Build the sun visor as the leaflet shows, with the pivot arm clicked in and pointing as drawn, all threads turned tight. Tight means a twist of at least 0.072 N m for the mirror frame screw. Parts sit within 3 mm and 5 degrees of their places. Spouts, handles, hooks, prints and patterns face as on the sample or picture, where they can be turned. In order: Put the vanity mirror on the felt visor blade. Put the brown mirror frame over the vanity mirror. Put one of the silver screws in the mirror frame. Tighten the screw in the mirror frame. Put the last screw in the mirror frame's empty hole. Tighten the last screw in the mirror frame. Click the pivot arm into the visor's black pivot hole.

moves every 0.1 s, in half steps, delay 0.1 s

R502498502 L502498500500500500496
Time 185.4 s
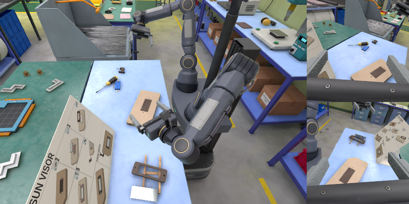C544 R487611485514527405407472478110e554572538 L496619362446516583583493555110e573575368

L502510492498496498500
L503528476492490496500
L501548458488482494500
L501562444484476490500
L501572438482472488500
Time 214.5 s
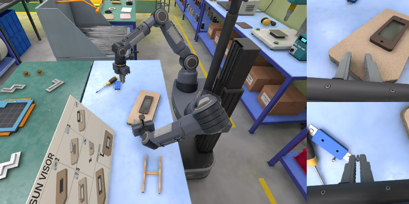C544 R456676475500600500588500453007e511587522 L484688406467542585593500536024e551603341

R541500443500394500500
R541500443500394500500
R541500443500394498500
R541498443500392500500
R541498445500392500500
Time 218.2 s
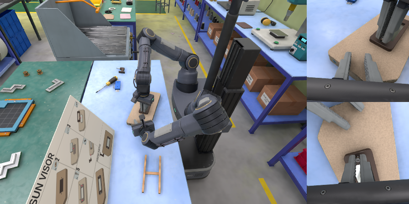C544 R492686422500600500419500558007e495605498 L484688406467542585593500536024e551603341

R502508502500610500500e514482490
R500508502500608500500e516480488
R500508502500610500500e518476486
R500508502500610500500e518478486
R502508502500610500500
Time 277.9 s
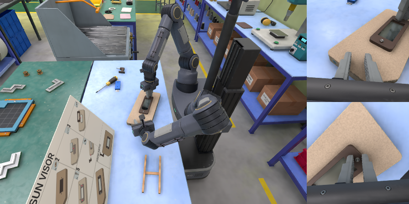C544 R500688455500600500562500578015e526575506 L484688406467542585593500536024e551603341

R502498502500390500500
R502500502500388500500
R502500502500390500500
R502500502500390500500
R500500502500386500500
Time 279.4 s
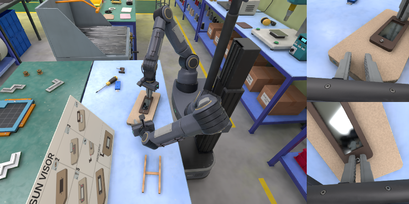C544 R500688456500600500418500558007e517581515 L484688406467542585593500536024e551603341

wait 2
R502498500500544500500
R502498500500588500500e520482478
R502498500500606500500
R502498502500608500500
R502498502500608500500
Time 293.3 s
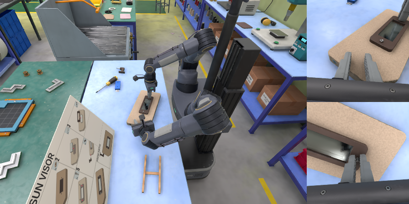C544 R500688456500600500489500599007e567589448 L484688406467542585593500536024e551603341

R500500502500540500500e521554450
hold
hold
R502498502502500500500
R502498502
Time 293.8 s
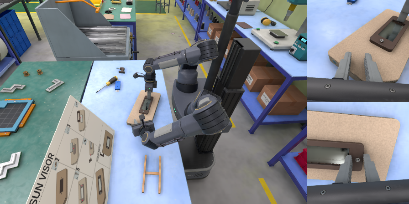C544 R500688456500600500506500600021e569596442 L484688406467542585593500536024e551603341

hold
hold
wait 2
Re506522482
Re511548466
Re513562458
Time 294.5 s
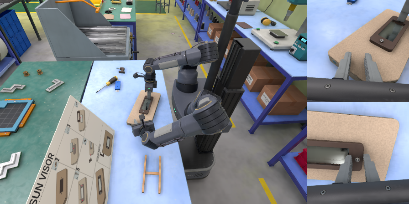C544 R500688456500600501506499600021e571601438 L484688406467542585593500536024e551603341

Re509564462
Re509568462
Re505566468 L502502502498500500540
R502484510500498502500e506540482 L500486506498498500540
R504462522500498506500e510502500 L498462514498496498540
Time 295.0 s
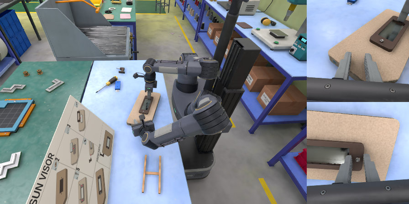C544 R500687456499600501506499600021e573617430 L484687406466542584593500537024e552602341

R505450552500494512500e516476512 L489446540496490498540
R508454584500488518500e516466518 L478446570494482498540
R510466604500484522500e512462520 L470462591492478498540
R510476608499484524500e502458522 L468478599492478498500
R508484598500486522500e491458524 L472492591494480496500
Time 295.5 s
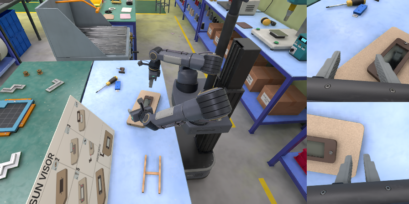C544 R501676477483599499495501600021e576607435 L478677425455547576586500550064e551595348

R506490584500488518500e483456524 L478498578496482496500
R506492576500490518500e479456528 L482502572496484496500
R508490582500488518500 L480504576494484496500e432670430
R510488594500486520500 L472500583494480498500e401668476
R510488606498486522500 L466496593496476498500e379624533
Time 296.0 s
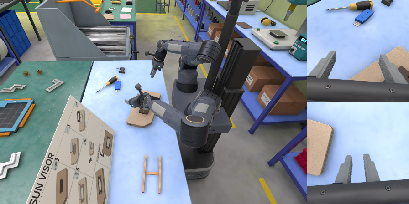C544 R503673499466594494484500599021e569592445 L472677445446552566578500563080e533626338

R510488610495486524500 L468498599494476496500e374574573
R512486612495484524500e437412627 L468500603494476496500
R512486610495484524500e445426641 L468500601494476496500
R510486610495486524500e459436657 L470502599494476496500
R512486610493486524500e458454659 L472500601494476494500
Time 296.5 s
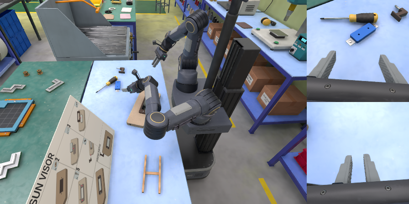C544 R506670528448584483470501595021e555570481 L463677472436558551562500578080e503637365

R512486606494486522500e455476649 L472500599496478494500
R512484604494486522500e467490645 L470500599496478494500
R512486590494486518500e491498628 L470500599496476496500
R510488570494490514500e510504600 L472500599496476494500
R507492544498494510500e515504562 L474500597496478494500
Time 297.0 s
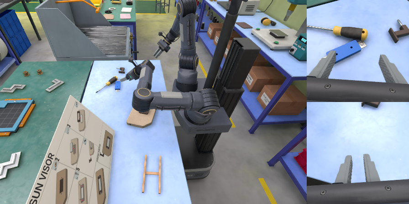C544 R508667553437572471458501591021e550567516 L454678499431563534544500590080e492636401

R504494518500498506500e507502528 L472498597496478494500
Re502500506 L472500597498478494500
R500498498500500500500 L470500601498478494500
L472506597498478494500
L476512587500480496500
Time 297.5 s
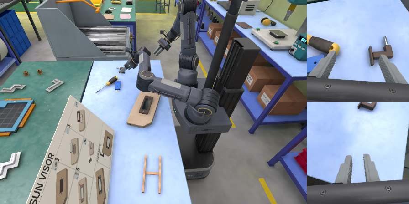C544 R508666556436571470457500590021e551567520 L447679526430569517524501597080e498638438

L478518574500484496500
R502498496 L483522556500488498500
L489524538502494498500
L494514516502498500500
hold
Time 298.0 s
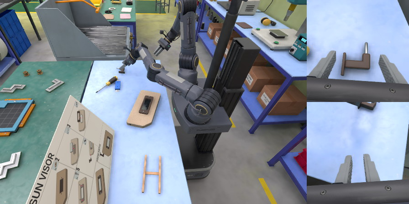C544 R508666555436571470457500590021e551567520 L443685540430571510514500599080e509643459

hold
hold
hold
hold
R502498496 L502496496
L502496494
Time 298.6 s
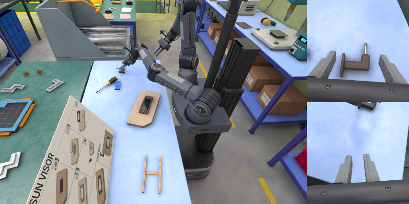C544 R508666555436571470457500590021e551567520 L443685540430571510515500599080e509642459

R502496496
hold
R502498498
hold
L502508498
L502520498
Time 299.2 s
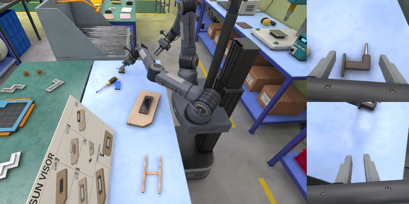C544 R508666555436571470457500590021e551567519 L443685539430571510515500599080e508643459

L502526498500498500500
L502526498
L504524498
L502522498
L502514498
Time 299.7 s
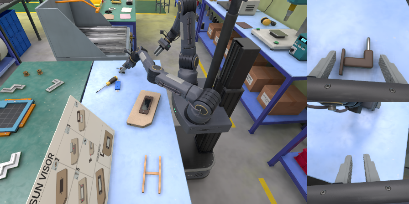C544 R508666555436571470457500590021e551567519 L443692539430571510514500599080e509646459

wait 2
L502498498500500500460
L502498498500500500460
L502498498500500500460
hold
L502498498500500500460
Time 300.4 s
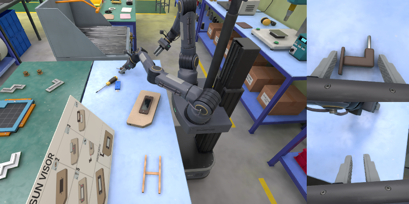C544 R508666555436571470457500590021e551567519 L443693539430571509514500599061e509647459

L502498498500500500490
L502498498500500500490
L502498498500500500490
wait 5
L504470494500502500500
R502498494500498500540 L506444488500506500500
R501500472502494498540e476504479 L515428464502512500500
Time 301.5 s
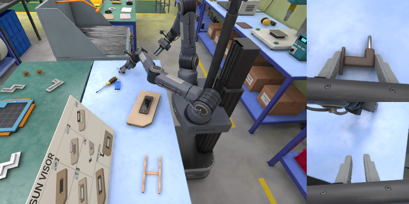C544 R508666555436571470457500590021e551567519 L443690539430571510515500599060e507643457

R497504444502488496540e461504455 L527430439500516500500
R492508416504482494540 L534446413500518500500e443468379
R492510402504478494540 L540470405500518500500e453482373
R492512398504478494528 L542486401500518500500e465486373
R492512394504476494500 L544494399500520500500e475492375
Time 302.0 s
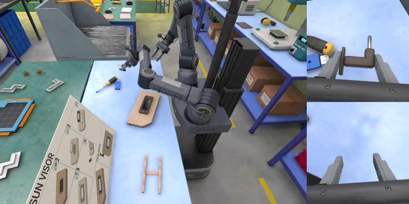C544 R506668537444574463445500583069e542569501 L451677520432570521530500596060e494635426

R492510390504476494500 L544498397500520500500e485494376
R492510390504476494500 L544498397500520498500e495498376
R492512394504476496500e528516417 L546500399498520498500e505500380
R492512392506474496500e546512425 L546500397498520500500e515500376
R492512392506474496500e552516427 L546500397500518500500e525500375
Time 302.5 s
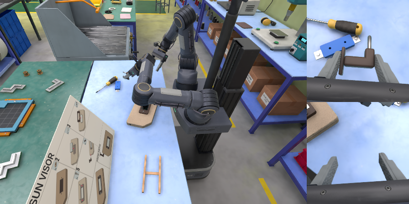C544 R504672508457579455427500569076e547573477 L462677493437571533547500589060e493635392

R490510394506476496500 L544498399500518498500e535502375
R490512394506476494500 L544498399500520498500
R490510394506476496500 L544500399500520500500
R490510394504476496500 L546500397500520500500e577502374
R490510396506476496500 L546498399500520500500e589510380
